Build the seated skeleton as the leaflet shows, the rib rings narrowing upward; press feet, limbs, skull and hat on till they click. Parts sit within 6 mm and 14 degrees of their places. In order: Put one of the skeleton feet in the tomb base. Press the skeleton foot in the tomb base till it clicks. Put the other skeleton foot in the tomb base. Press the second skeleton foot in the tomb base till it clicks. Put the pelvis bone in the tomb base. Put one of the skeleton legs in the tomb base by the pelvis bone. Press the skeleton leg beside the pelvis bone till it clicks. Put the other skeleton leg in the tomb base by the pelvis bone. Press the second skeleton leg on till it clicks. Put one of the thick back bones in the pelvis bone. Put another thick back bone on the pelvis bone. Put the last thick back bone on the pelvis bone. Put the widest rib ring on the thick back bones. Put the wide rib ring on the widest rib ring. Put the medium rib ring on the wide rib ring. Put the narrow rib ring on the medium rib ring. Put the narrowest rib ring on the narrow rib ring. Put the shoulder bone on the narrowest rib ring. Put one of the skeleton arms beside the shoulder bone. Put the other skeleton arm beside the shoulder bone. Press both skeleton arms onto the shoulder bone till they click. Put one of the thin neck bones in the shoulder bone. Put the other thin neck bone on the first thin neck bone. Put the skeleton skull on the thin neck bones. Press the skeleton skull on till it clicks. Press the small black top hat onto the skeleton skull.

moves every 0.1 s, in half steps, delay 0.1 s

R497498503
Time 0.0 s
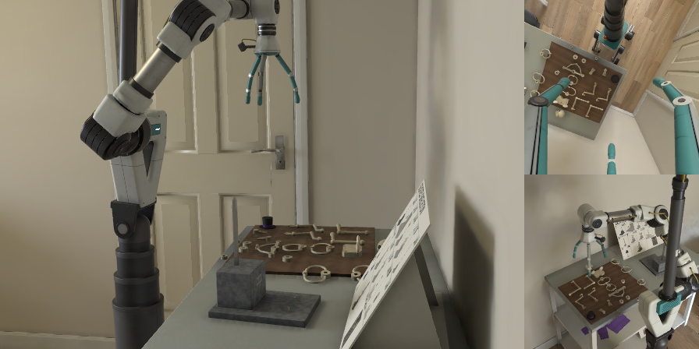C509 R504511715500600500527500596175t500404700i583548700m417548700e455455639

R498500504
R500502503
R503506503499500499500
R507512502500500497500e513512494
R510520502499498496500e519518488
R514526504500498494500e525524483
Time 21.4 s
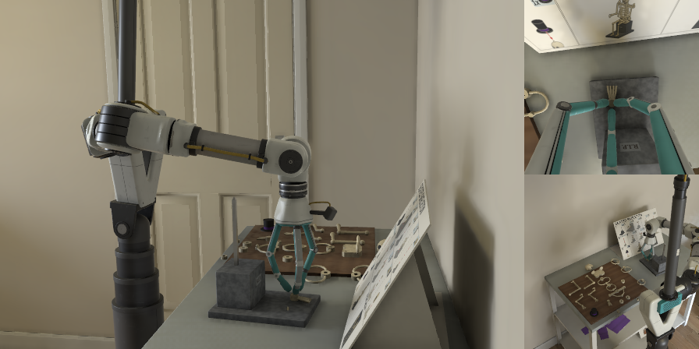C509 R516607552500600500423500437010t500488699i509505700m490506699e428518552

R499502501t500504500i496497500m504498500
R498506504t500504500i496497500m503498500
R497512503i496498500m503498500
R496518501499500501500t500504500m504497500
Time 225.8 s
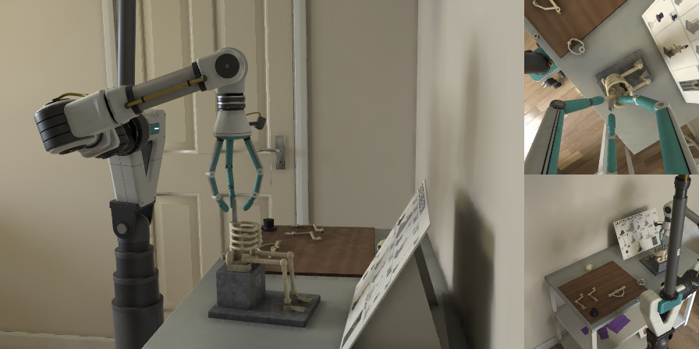C509 R485559554500600500522500402034t500477700i520511700m480512699e401514546

R510466569506498500500
R512524586506496500500
R513568593507496499500
R511588589508496501500
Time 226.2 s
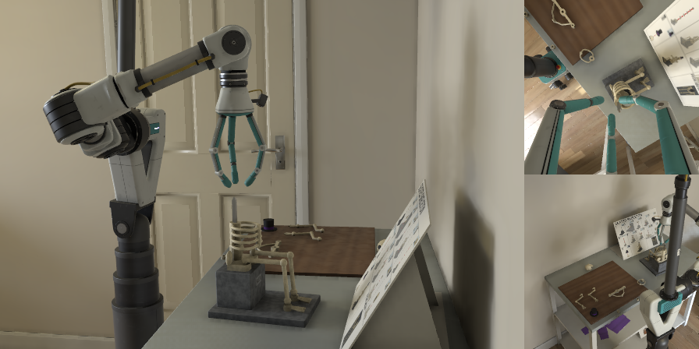C509 R487550564500600503523503403034t500477700i520511700m480512699e405511547

R511596581508498501500
R511602579508498501500e503526497
R510604574510498499500
R508606573510496499500
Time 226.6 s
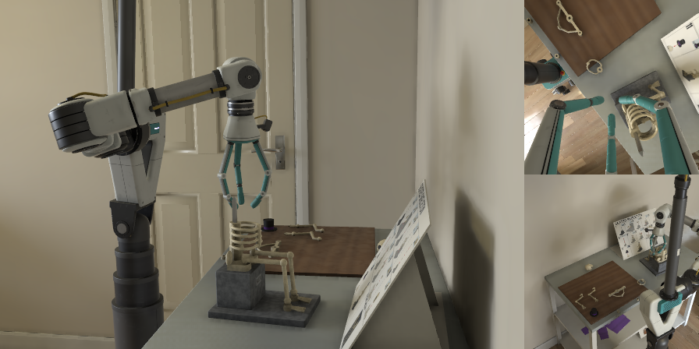C509 R489567579500600507525507403034t500477700i520511700m480512699e407515547

R508606573510496499500
R508606570508496501500
R509602564507498499500
R505598554507498499500e514524501
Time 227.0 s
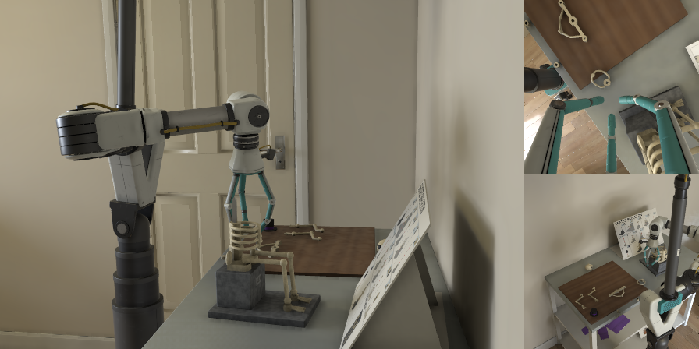C509 R491586591499599513527512405034t500477700i520511700m480512699e410520547

R502582538e508522501
R500562524
R499536514
hold
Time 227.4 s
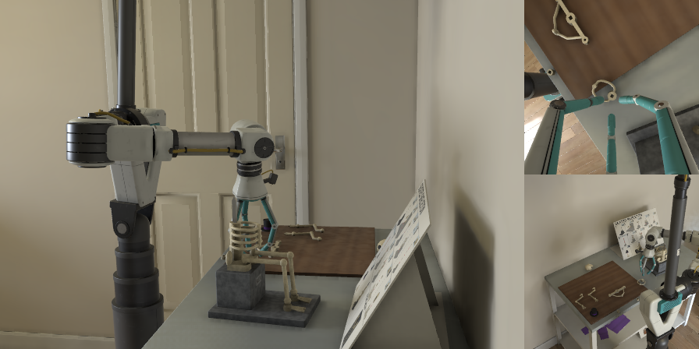C509 R491602599499599516528515405034t500477700i520511700m480512699e413525547

hold
hold
hold
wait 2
R498514504
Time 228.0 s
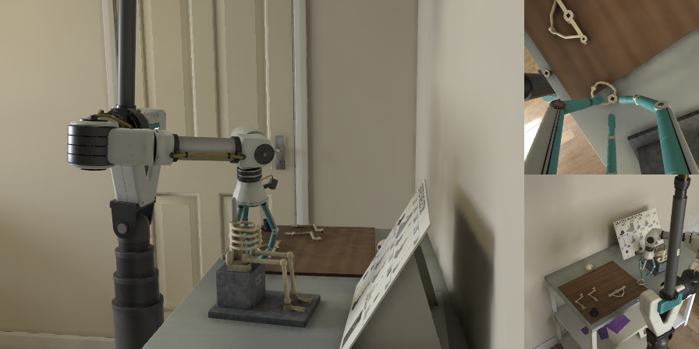C509 R491603599499599516528515405034t500477700i520511700m480512699e413525547

R498530507
R497544508
R497546508
R498542507
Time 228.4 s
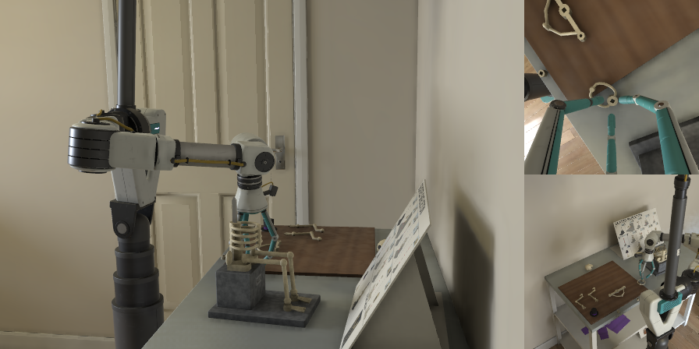C509 R491609600499599516528515405034t500477700i520511700m480512699e414526547

R498534507
R500520506
hold
hold
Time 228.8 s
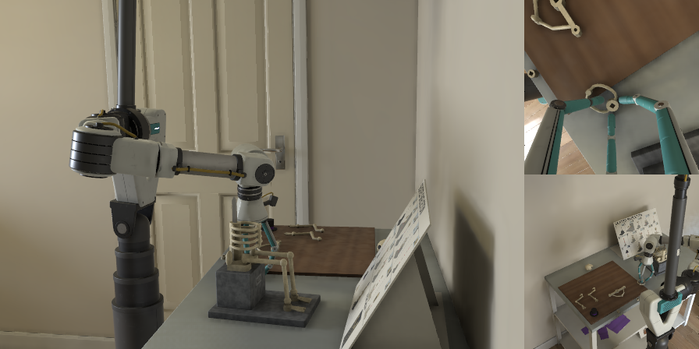C509 R491615601499599516528515405034t500477700i520511700m480512699e415529547

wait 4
R500498500
Rm499501501
hold
hold
Rt500504500i497498500m502500500
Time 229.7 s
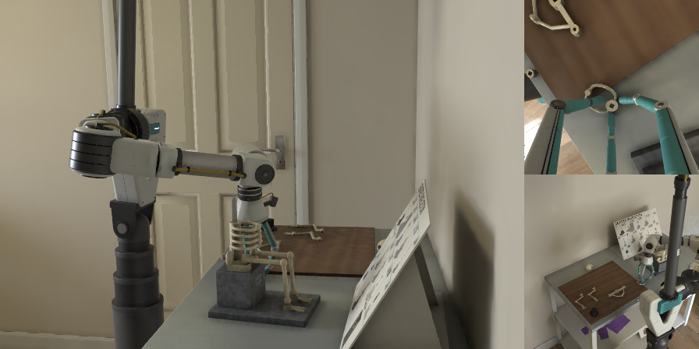C509 R491615600499599516528515405033t500477700i520511700m480511700e415529547

R500500503t500506500i495497500m505498500
Rt500506500
Rt500506500i495497500m505498500
Rt500501500i495497500m504498500
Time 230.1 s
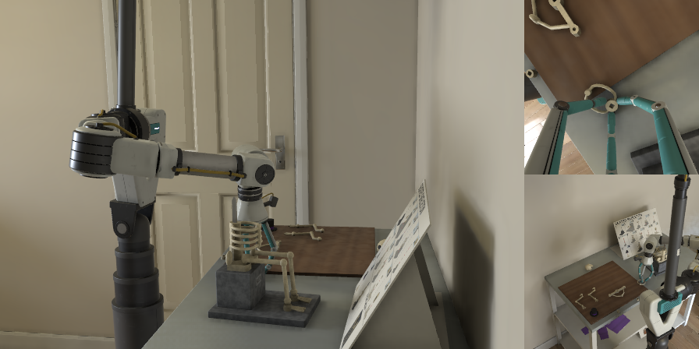C509 R491615600499599516528515405024t500482700i516509700m484509699e415529547

Ri499500499m504498500
Rt500500499i500500499m504497500
Rt500506498i494496498m504498499
Rt500511497i488493496m508496497
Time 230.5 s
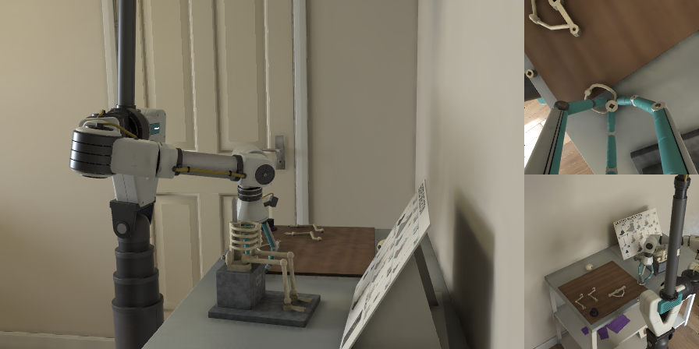C509 R491615600499599516528515405021t500482700i516509700m487508700e415529547

Rt500511497i486492496m509495496
Rt500508498i490493497m508496497
Ri490492497
hold
hold
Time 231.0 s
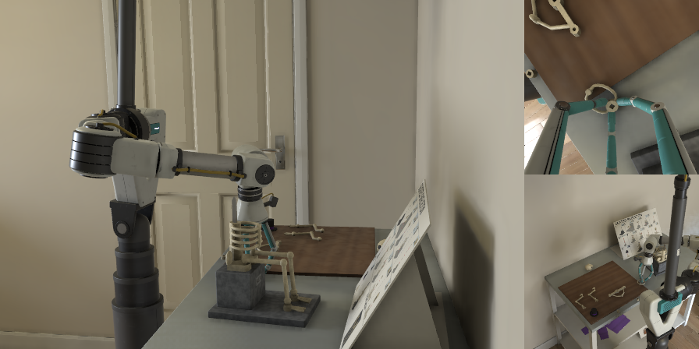C509 R491615600499599516528515405019t500484699i514509700m487508699e415529547

R497472503
R497444503499504501500
R499410499497516503500e490470498
R498392494497534505500e487464498
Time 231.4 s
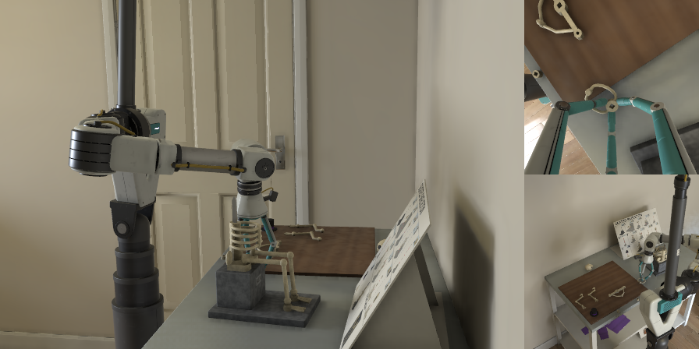C509 R491608600499599515525515404019t500484700i514509700m487508699e414526547

R494384478495552507500e479462497
R492386464494568508500e476468497
R490392453492576509500e473470497
R489400448494580511500e473472497
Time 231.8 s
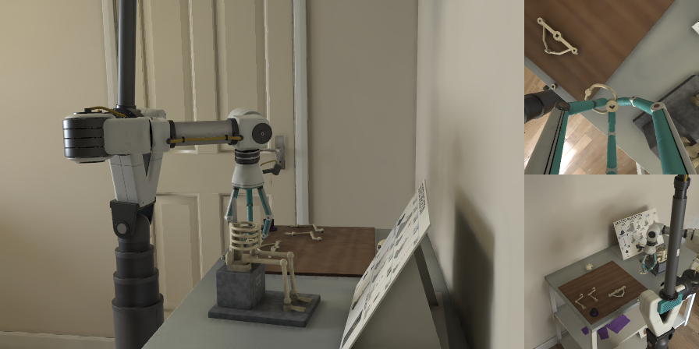C509 R491591596500599513495513401019t500484700i514509700m487508699e412521547

R489406445494580511500
R489408448494580508500
R492410448493580507500i490491496m509496497
R490412450493580507500
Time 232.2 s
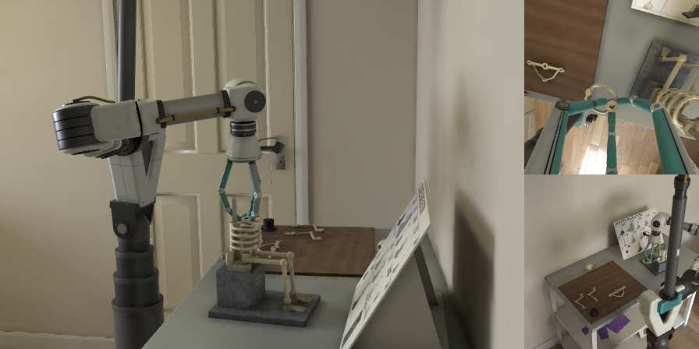C509 R489574586500600509449508415019t500484700i514509700m487508699e408517547

R491412447493580507500
R489414445493580507500
R489414443493580504500i490492496m508496497
R490416440493580504500e490472504
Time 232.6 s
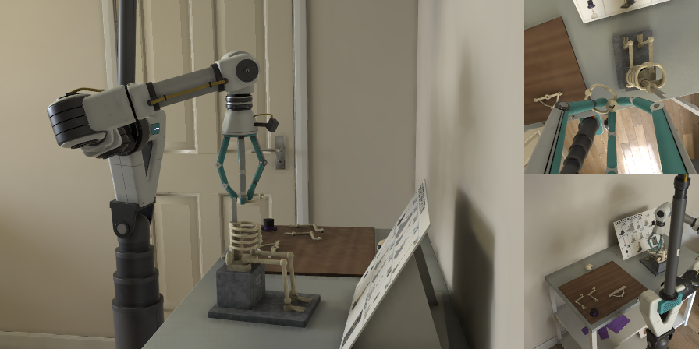C509 R488560576500600506415503448019t500484700i515508700m487508699e406513547

R486418433493580504500
R485426425493578504500
R485454423493574501500
R486486424493568501500
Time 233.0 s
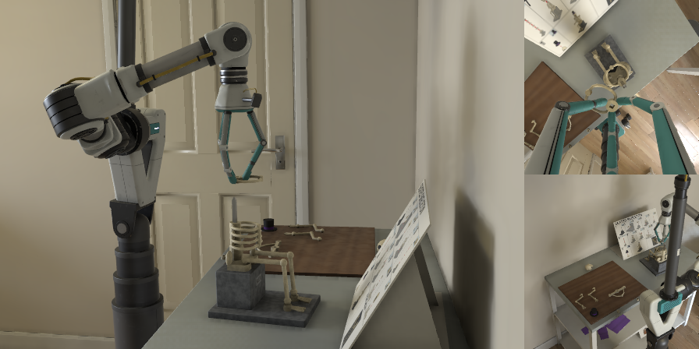C509 R486546563500600502400500493019t500484700i515508700m487508699e405508548

R489516448494552500500
R493532474496536501500
R498528494497518500500
R500514503497508500500
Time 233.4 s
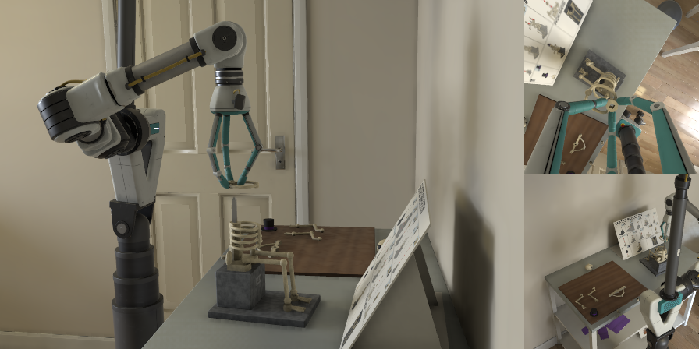C509 R484549554500600500403500523019t500484700i515508700m487508699e402509547

hold
hold
hold
hold
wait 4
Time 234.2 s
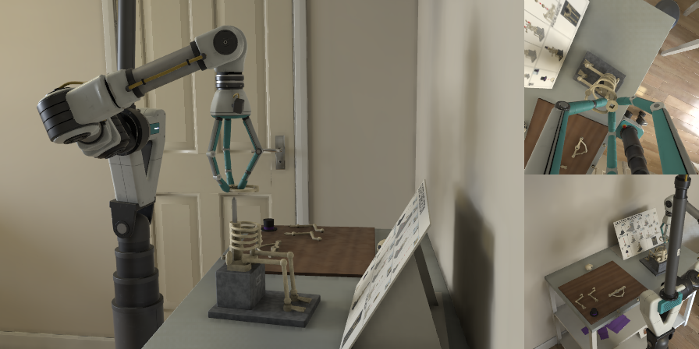C509 R484550554500600499403500525019t500484700i515508700m487508699e402510547

hold
R499504508497504500500i489492495m507496497
R502510511494508500500
R501514510
R501512507
R498514504
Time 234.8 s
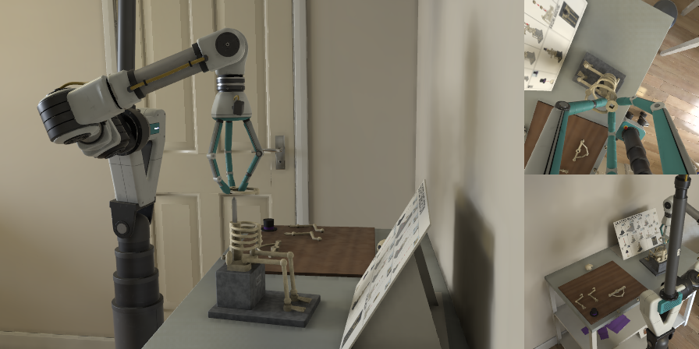C509 R485552555500600497404501528019t500484700i514508700m487508699e402510547

R497518503
R497526503
R497534503
R498546504i490493497m507496498
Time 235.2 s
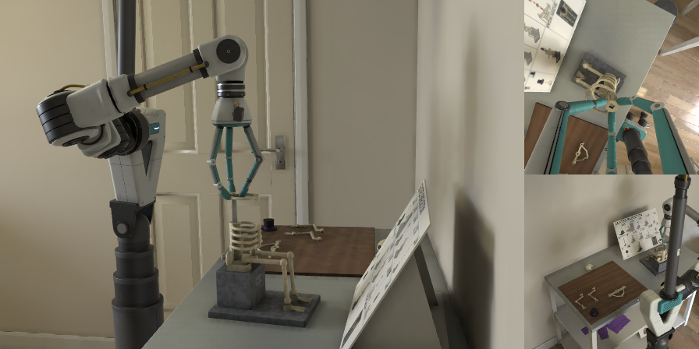C509 R485556555500600496404501529019t500484700i514508699m487508699e401512547

R498554504i488492496m508495498
R498548504i489493496m507496498
R498538504
R498522504
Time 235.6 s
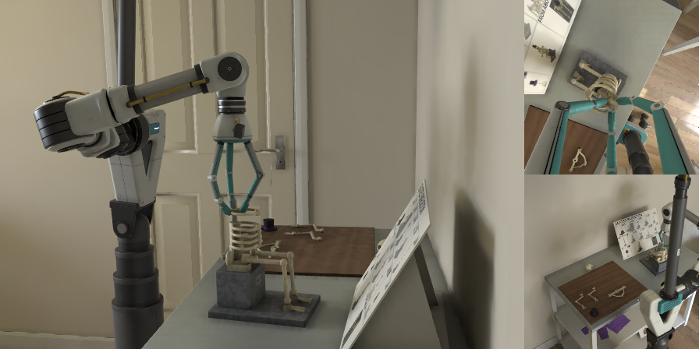C509 R485564555500600496404501528019t500484700i515508700m487507699e400515546

hold
hold
hold
Rt501509497i487492495m508496497
Rt501510497i486491495m509495496
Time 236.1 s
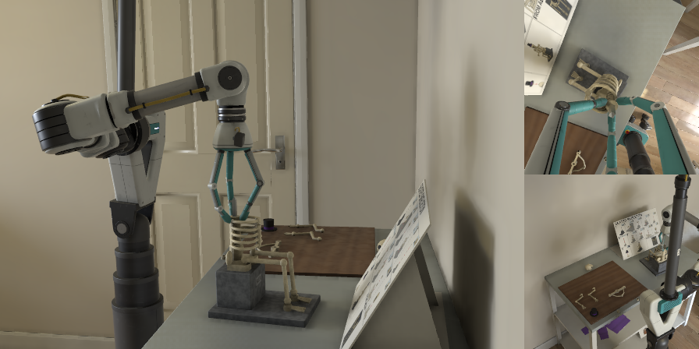C509 R485568555500600496404501528019t500484700i515508700m487508699e399516546

Rt501511497i485491495m511494496
Rt501509497i488492496m508495497
Rt501508498i490493497m506496498
hold
Ri488493496
Rt500506498i491494497m505497498
Rt500502499i497498499m502499499
Rt500499500i501500500m499500500
Rt500499500i501501500m499501500
Rt500498500i502501500m498501500
Rt500498500i502501500m498501500
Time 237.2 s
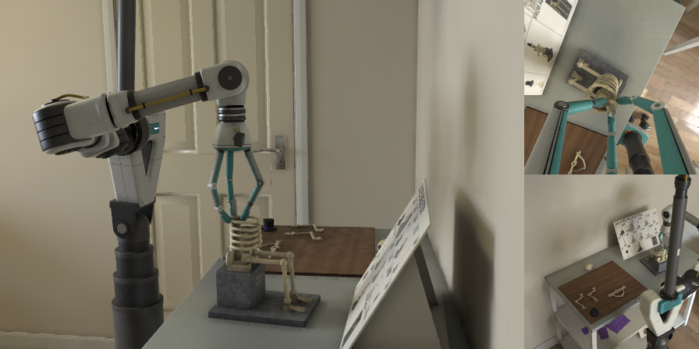C509 R485568555500600496404501528022t500482700i516509700m486508699e399516546

Rt500496500i503502500m497502500
hold
Rm498501501
Ri500500499m498501501
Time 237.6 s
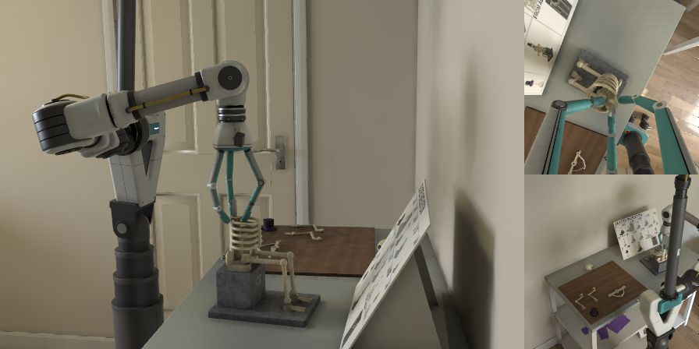C509 R485568555500600496404501528030t500478700i520511700m483510699e399516546

hold
Rt500501500
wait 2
R499472501t500496500i503502501m496502500e503486503
R500446503i503502501
R500410506500502500500i503502500
R500396516500506500500
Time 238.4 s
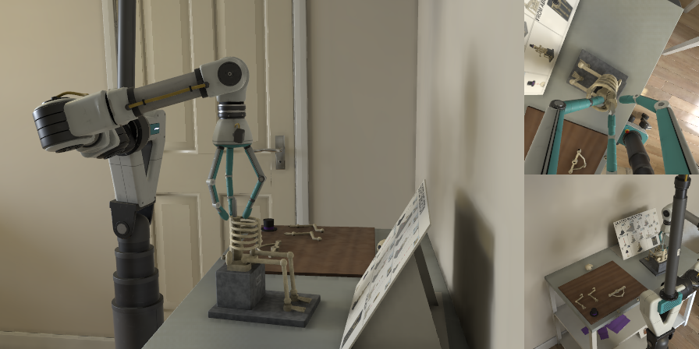C509 R485564555500600496404501529036t500475700i521512700m479512700e399514546

R507422544500512500500
R516464579500520500500
R523510605500524500500
R525536616501528499500
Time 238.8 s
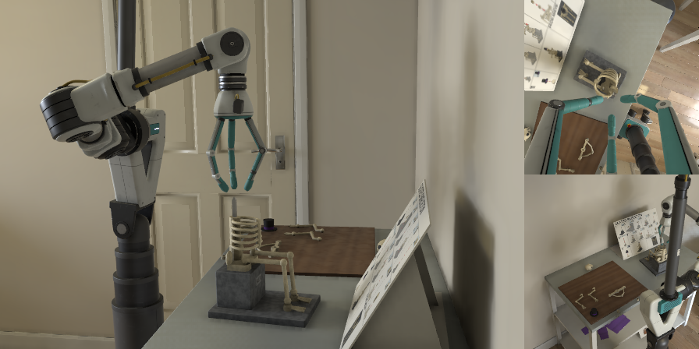C509 R486551561500600497406501534038t500474700i523513700m478513700e404509548

R524550618501528499500e538498507
R524554618501530499500e542498508
R522556619503530500500e547494511
R525556619503532500500
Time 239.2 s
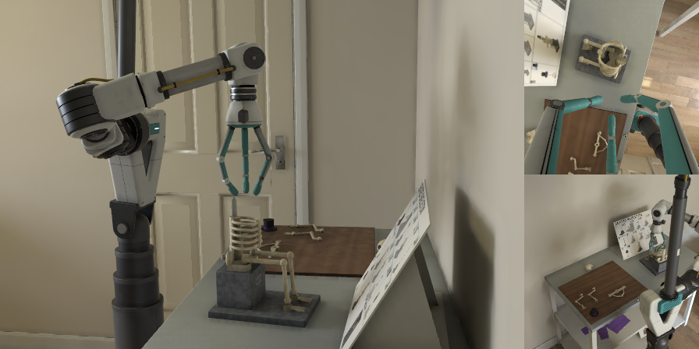C509 R490558580500600497413501550038t500474700i523513700m478513700e412508549

R524556618504532499500
R525554619503534497500
R524554618503534497500
R524554618501534499500
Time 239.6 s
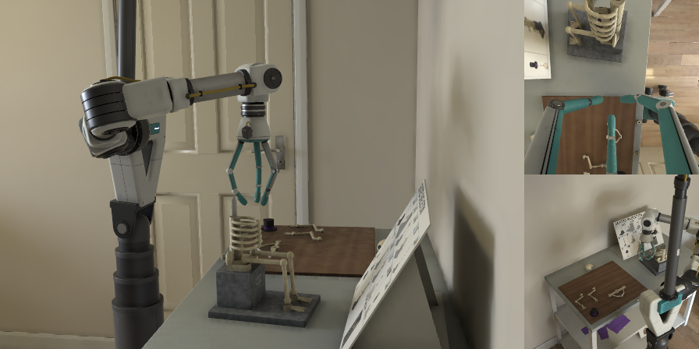C509 R495569601499600498424501565038t500474700i523513700m478513700e423507552

R524556618501532499500e577496536
R524556618501532499500
R524554618501532499500
R524554618503532500500
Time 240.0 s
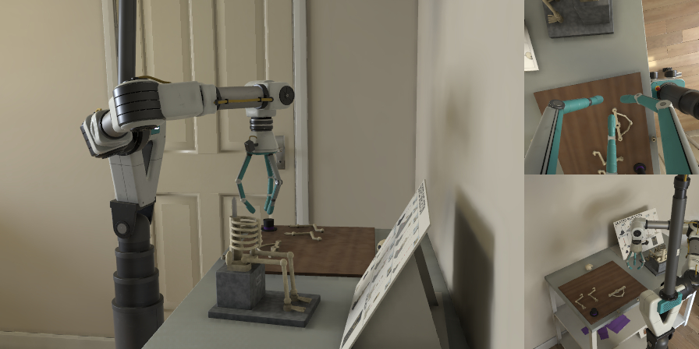C509 R500579621499600498439501579038t500474700i523513700m478513700e438506559

R525554619503530500500
R524556615503528500500
R522560606501526499500
R517566589501524499500e563524554
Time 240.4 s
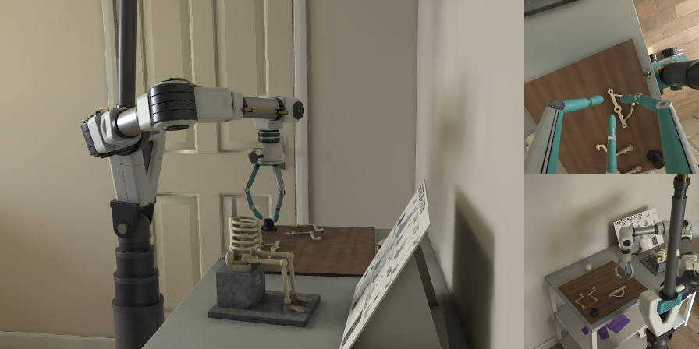C509 R504589641499600499454500589038t500474700i523513700m478513700e454507570

R510564560501518499500e542524535
R505554530501512499500
R501534510
R498516504
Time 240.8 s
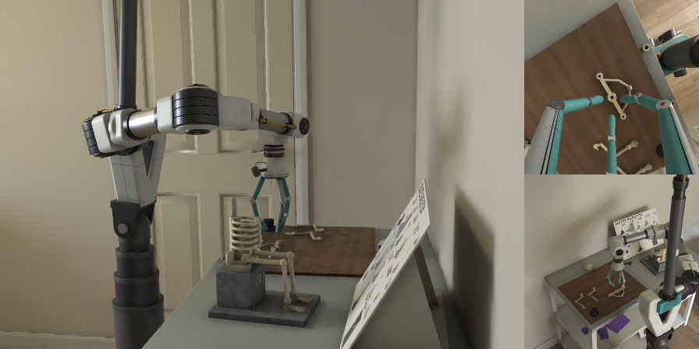C509 R507600653499600500465500594038t500474700i523513700m478513700e463511578

hold
hold
hold
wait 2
R500516503
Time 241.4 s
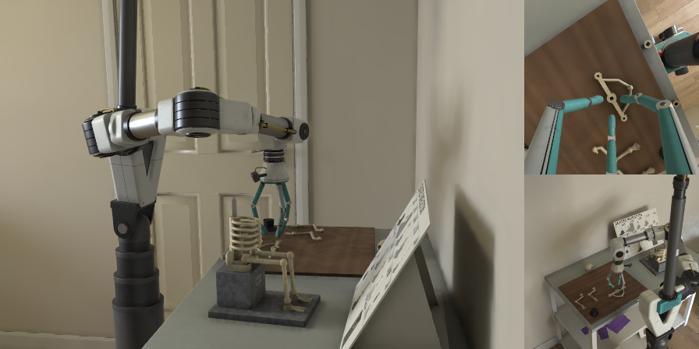C509 R507602653499600500466499594038t500474700i523513700m478513700e463512578

R500532503
R499544501
R499544501
R499540501
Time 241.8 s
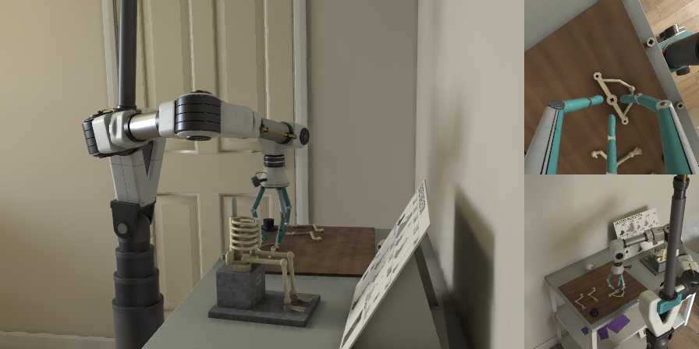C509 R507607653499600500466499594038t500474700i523513700m478513700e464515578

R500534503
R498522504
hold
hold
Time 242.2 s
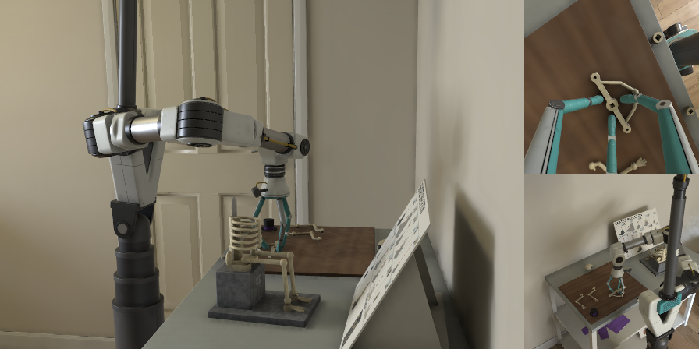C509 R507613653499600500466499594038t500474700i523513700m478513700e465518578

hold
Rt500506500i496498500m505498500
hold
R499500501t500506500i496498500m505497500
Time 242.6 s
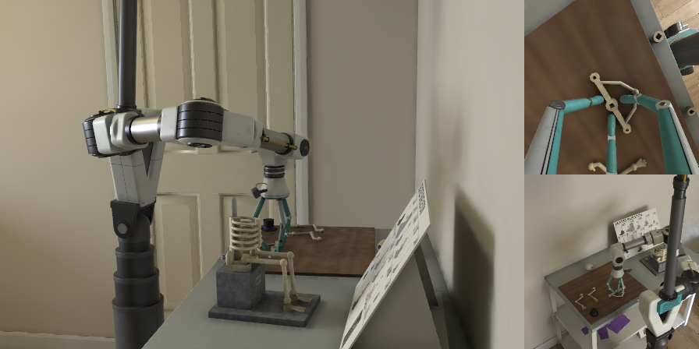C509 R507613653499600500466500594031t500479700i520511699m481511700e465518578

Rt500506500i496498500m505497500
Rt500506500i496498500m505497500
Rt500506500i496498500m505497500
Rt500506500i500499500m505497500
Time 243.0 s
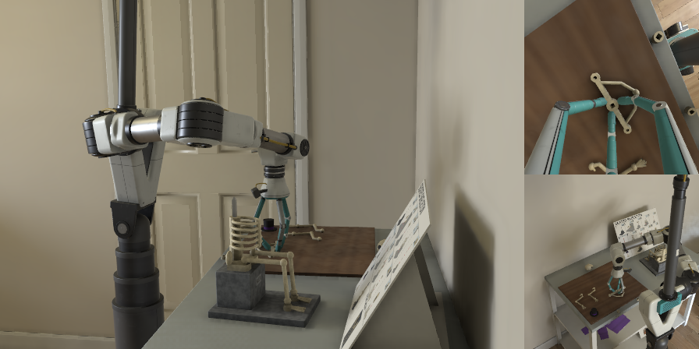C509 R507613653500600500466500594022t500483700i517510700m486508700e465518578

Rt500502499i498499499m502499499
Rt500506497i492495497m507496497
Rt500509496i486492495m511493495
Rt500510496i486492495m512493495
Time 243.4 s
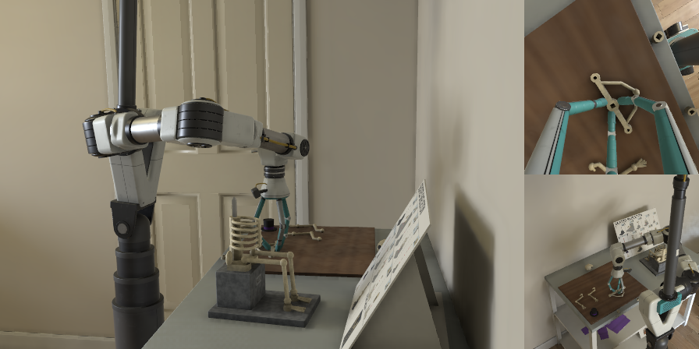C509 R507613653499600500466500594019t500485699i516510699m487507699e465518578

hold
Rt500509497i488492496m512494496
Rt500509498
hold
hold
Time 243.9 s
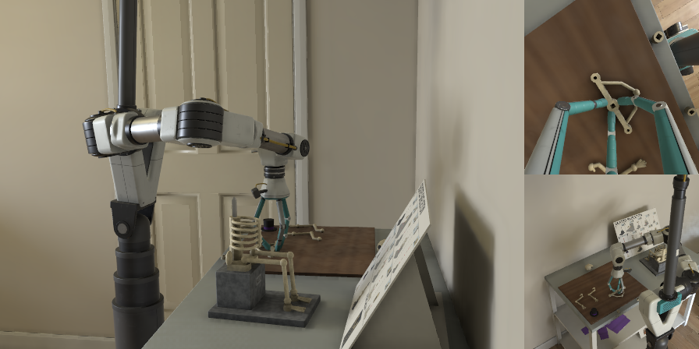C509 R507613653499600500466499594018t500486699i516510699m488507699e465518578

hold
hold
R500500500
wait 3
R499476501500496500500m512495496
R497450497500486500500
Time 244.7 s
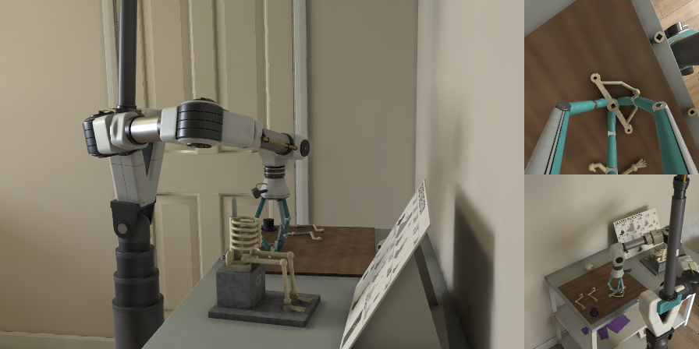C509 R507613653499600500466499594018t500486699i516510699m488507699e465518578

R494418481499468499500
R487404461499448499500t500507498i489493496m510495497
R483402435500432500500t500505499i491494497m508496498e437464446
R478408418500424500500i490494497e424470439
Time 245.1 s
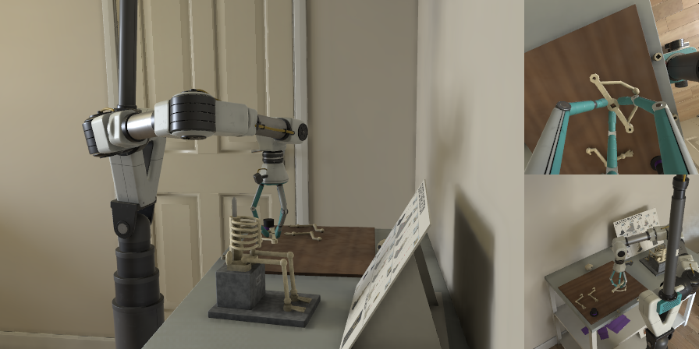C509 R506600648500600500447500585019t500486699i516510699m488508699e461513575

R477416408500420500500t500506498e419476438
R476422406500418500500
R477424411499416501500i489493496m508496497
R477426414499416501500t500507497i487492495m510495496
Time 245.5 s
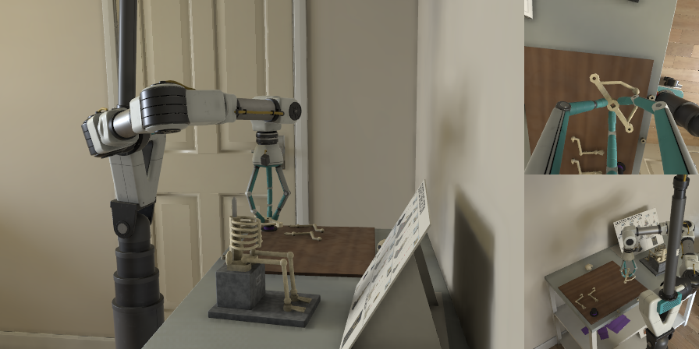C509 R502586632500600501414500551019t500486699i517510700m488508699e448509565

R478428415497416500500t500508497i486492495m511495496
R478428415499416499500t500507498i487493496m510495497
R478428418500416500500t500506499i489494497m508496497
R478428418499416501500t500507498i488493496m509495496e435494472
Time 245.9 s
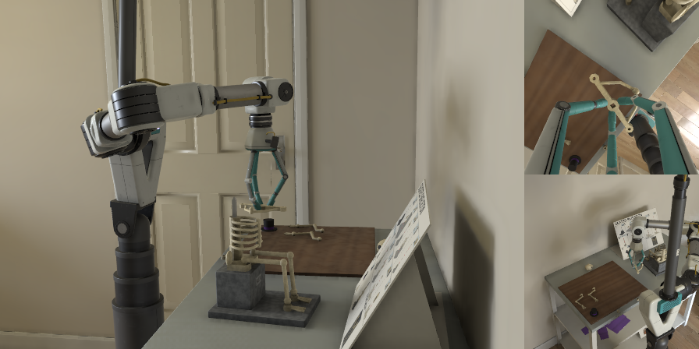C509 R499574617501600500400501503019t500486699i516510699m488508699e435508557

R481430418497416500500t500508498i486492495m511495496
R480430417497416500500i487493496m510496497
R477432416497416500500i486492495m511495496
R477432414499418501500t501509497
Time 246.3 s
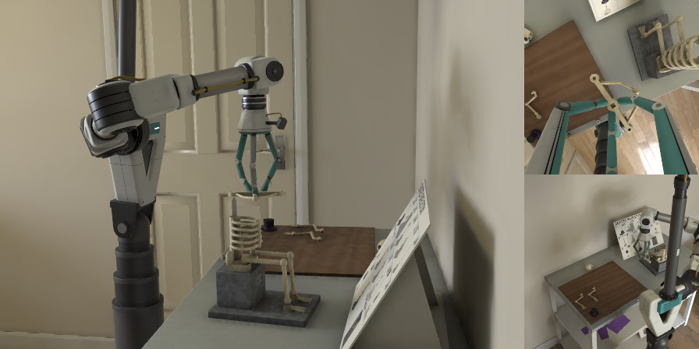C509 R495562602501600500411501455018t500486699i516510700m488508699e425507553

R479436412499418501500t501507497i487492495m510495496
R477438408500416500500t501506498i489493496m509496497
R475444402499416499500t501505499i490494497m507496498e453502489
R472450396497416500500t501506499i488493496m509496497e450502488
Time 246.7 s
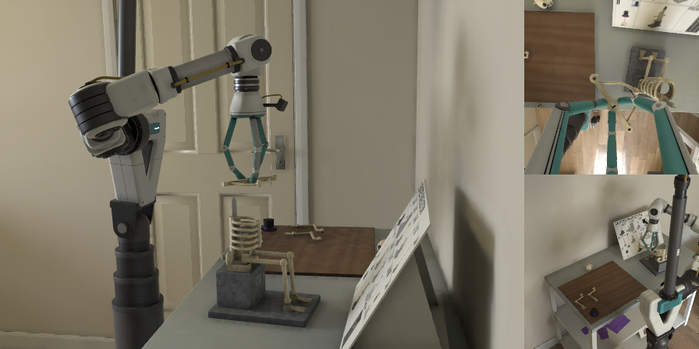C509 R491550584501600500449501414019t500486699i516510699m488508699e414508550

R471456389497416500500t501508498i486492495m510495497
R472466386497418500500t501509497i485491495m512495496
R471488389499424501500t501509497
R474508401497430500500t501509497i487492495m511495496
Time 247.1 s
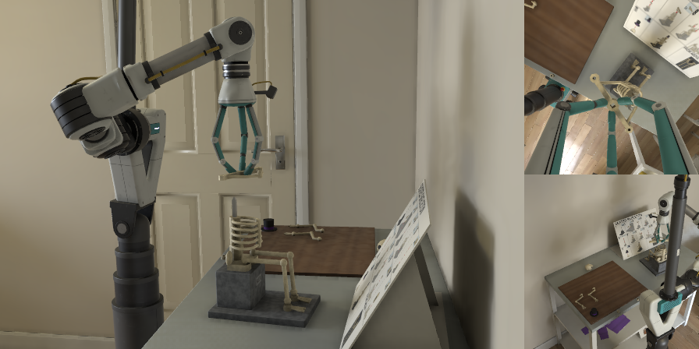C509 R487544566501600500489500401018t500486699i516510699m488508699e408508548

R481530434497446500500t501508497
R489538467497464500500
R496530493499480501500
R499516501
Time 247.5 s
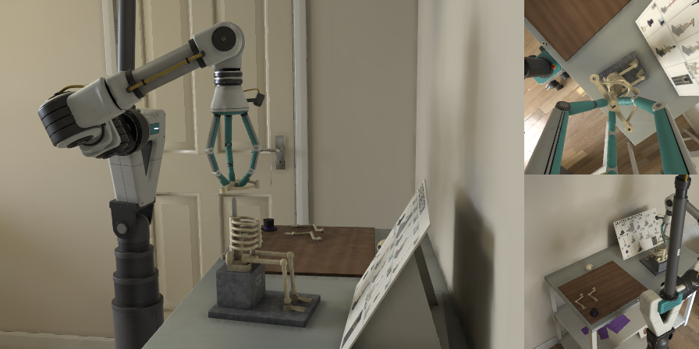C509 R484549554501600500519500402018t500486699i516510699m488508699e403512547

hold
hold
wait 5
R498496504
hold
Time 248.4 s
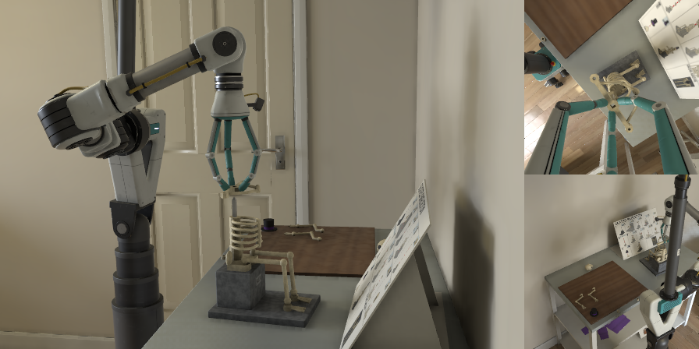C509 R484551554500600500521500402018t500486699i516510699m488508699e402513547

hold
R497502505497504497500
R497506505496508496500
R496510504496508496500
R498510504
R498514504
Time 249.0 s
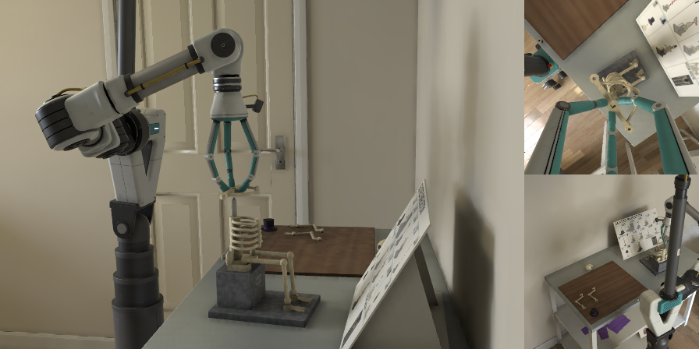C509 R484552555502600498518497402018t500486699i516510699m488508699e401513546

R498518504
R497522503
R497526503
R499532501t501507498i486492495
